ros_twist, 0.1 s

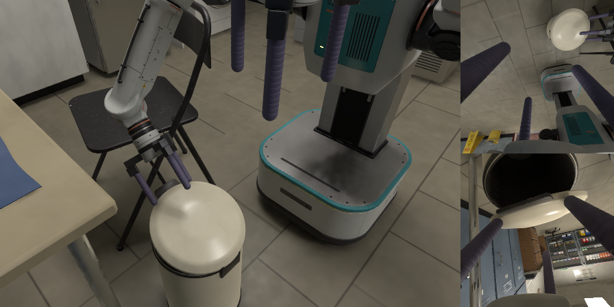R 668 -123 471, 1 69 -72, -87 -35 -35, 116. L 692 172 899, 0 0 -100, 0 -100 0, 116. Camera 988 374 1089, -55 -52 -66, -69 72 0

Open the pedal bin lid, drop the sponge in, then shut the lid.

right_twist: {linear: {x: 0.002, y: 0.097, z: 0.207}, angular: {x: -0.05, y: 0.02, z: -0.01}}
right_gripper: {position: 0.116}
left_twist: {linear: {x: 0.000, y: -0.002, z: 0.000}, angular: {x: 0.00, y: 0.00, z: 0.00}}
left_gripper: {position: 0.116}
